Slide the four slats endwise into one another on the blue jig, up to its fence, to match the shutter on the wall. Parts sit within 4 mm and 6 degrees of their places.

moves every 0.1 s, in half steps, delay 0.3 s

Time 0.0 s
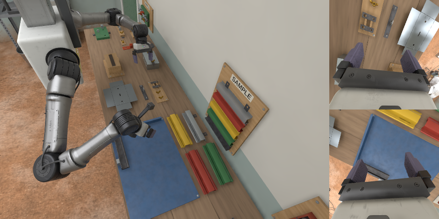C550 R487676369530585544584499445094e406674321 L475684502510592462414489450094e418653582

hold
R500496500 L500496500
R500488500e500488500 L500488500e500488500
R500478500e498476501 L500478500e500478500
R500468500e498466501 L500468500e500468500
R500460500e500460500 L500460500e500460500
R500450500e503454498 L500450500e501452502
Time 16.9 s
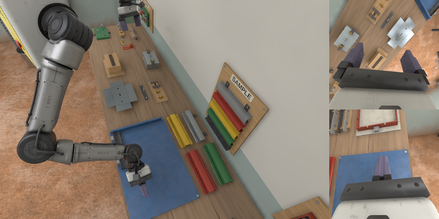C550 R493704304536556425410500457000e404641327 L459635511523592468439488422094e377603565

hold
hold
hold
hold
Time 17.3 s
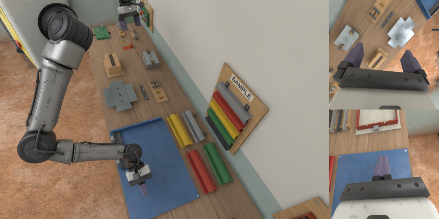C550 R492705305536557426410500457000e404641326 L459634512523592469439489422094e377603564

hold
R500504500 L500504500
R500518500e500518500 L500518500e500518500
R500534500e500536500 L500534500e500536500
R500542500e500544500 L500544500e500544500
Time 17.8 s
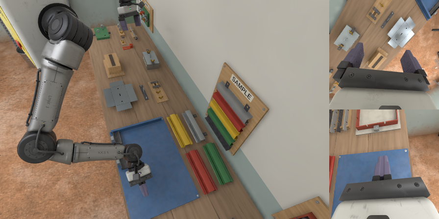C550 R492705305536557426410500457000e404641326 L459634512523592469439489422094e377603564

R500542500e500542500 L500542500e500542500
R500534500e500536498 L500534500e500536500
R500518500e498520498 L500518500
hold
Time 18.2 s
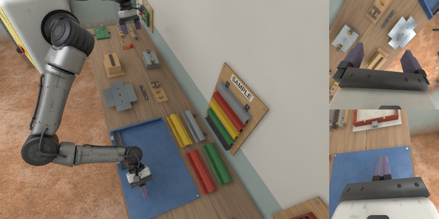C550 R492711305536557426410500457000e404648327 L459641512523592469439489422094e377610564

hold
hold
hold
R502486502
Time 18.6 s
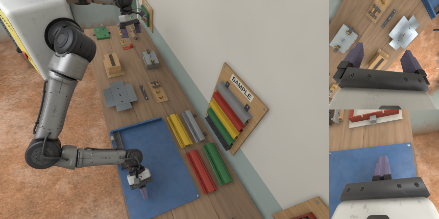C550 R492715305536556426410500457000e404652326 L459646512523592469439489421094e377615564

R507472505500500500540
R528470512500500500540
R551476521500502500540
R577484534500502500540
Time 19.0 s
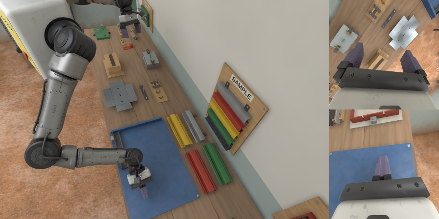C550 R493714306536557426410500457000e404652326 L459646512523592469439489422094e377615564

R593492542500502500540
R599498545500504500540
R599498547500504500540
R601496547500502500540
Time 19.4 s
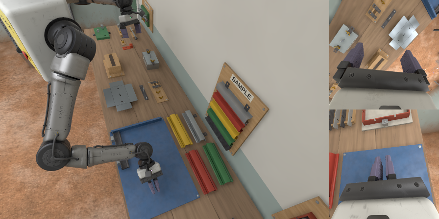C550 R505709311535557425409500458015e412654326 L459646512523592469439489422094e377615564

R599496547500502500540
R599496545500502500534
R599498545500502500500
R599498545500502500500
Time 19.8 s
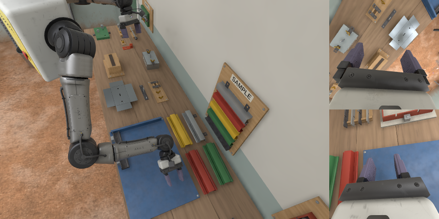C550 R527709321533557425408500460051e434662331 L459646512523592469439489421094e377615564

R599496547500502500500
R597496547502502500500e594504566
R597496545502504500500
R593498544
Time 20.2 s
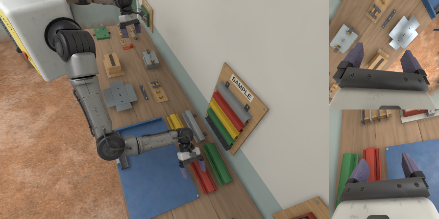C550 R549708331531556424408500462081e456665341 L459646512523592469439489421094e377615564

R586496539
R563498530500500500500
R539500519
R517502508
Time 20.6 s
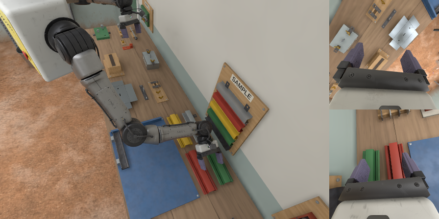C550 R570707341530557423407500464081e476664356 L459646512523592469439489421094e377615564

R505502503
hold
hold
R500500500
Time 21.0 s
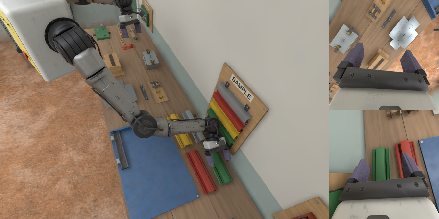C550 R578707344529557423407500464081e486661364 L459646512523592469439489422094e377615564

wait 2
R502516498
R504534497500502500500
R504550497
R506556497
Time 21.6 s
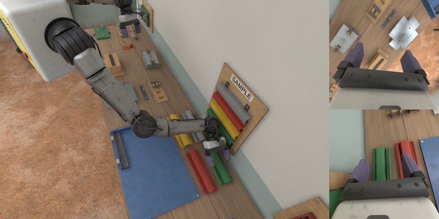C550 R578707344530557423407500464081e486661364 L459646512523592469439489422094e377615564

R504550497
R502534500
R500516500
R500504500
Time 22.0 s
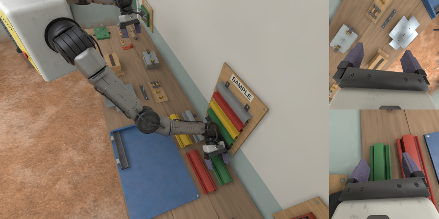C550 R579717344529557423406500465081e490660371 L459646512523592469439489421094e377615564

hold
R500500500500500500460
R500500500500500500460
R500500500500500500460
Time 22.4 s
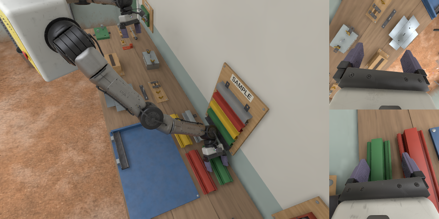C550 R579722344529557423406500465081e493658374 L459646512523592469439489422094e377615564

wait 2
R500500500500500502460
R498502500500500502460
R498500500500500500460
R498500500500500500460
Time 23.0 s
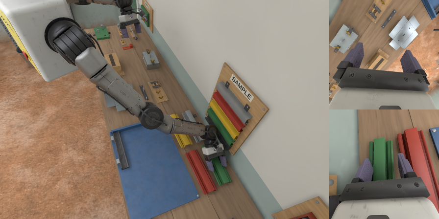C550 R579722344529557423407500464059e493658374 L459646512523592469439489422094e377615564

R500500498500500500460
hold
hold
R500498500
